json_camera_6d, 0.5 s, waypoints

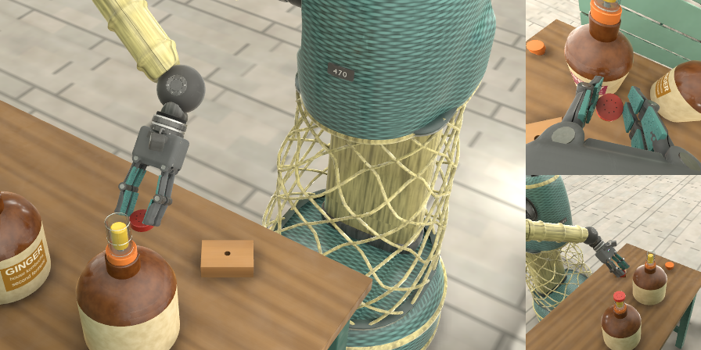R -219 64 1481, -32 95 -3, -91 -29 30, 45. Camera 1970, 2 -74 -67
{"arm": {"position": [-0.219, 0.064, 1.481], "rotation": [-0.279, -0.124, -0.952, -0.907, -0.292, 0.304], "gripper": 0.045}}

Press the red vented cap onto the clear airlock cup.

{"arm": {"position": [-0.208, -0.003, 1.304], "rotation": [-0.203, -0.224, -0.953, -0.934, -0.248, 0.257], "gripper": 0.035}}
